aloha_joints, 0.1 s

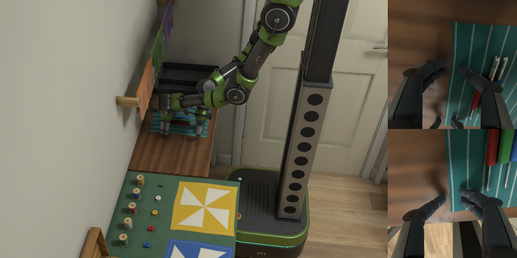R joints -42 0 74 35 -48 111, 369 86 18, 10 -1 -99, 0 -100 1, 26, tips 0 -21 146, 12 21 147, -12 22 147. L joints -9 13 58 43 -65 80, 530 82 18, 10 0 -99, 0 -100 0, 26, tips 0 21 145, 12 -20 147, -12 -23 147. Torso joints 784. Base. Camera 181 1669 1506, 10 -73 -68, -99 -13 0
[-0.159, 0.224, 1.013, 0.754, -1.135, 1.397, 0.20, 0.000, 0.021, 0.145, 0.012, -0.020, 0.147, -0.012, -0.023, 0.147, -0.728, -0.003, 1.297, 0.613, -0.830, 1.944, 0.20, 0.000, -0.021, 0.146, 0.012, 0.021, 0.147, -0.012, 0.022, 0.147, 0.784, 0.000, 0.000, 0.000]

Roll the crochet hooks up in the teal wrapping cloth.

[-0.166, 0.230, 0.996, 0.763, -1.123, 1.391, 0.13, 0.000, 0.016, 0.145, 0.012, -0.014, 0.146, -0.012, -0.018, 0.147, -0.718, -0.008, 1.296, 0.623, -0.828, 1.926, 0.13, 0.000, -0.015, 0.146, 0.012, 0.016, 0.147, -0.012, 0.017, 0.147, 0.783, 0.000, 0.000, 0.000]
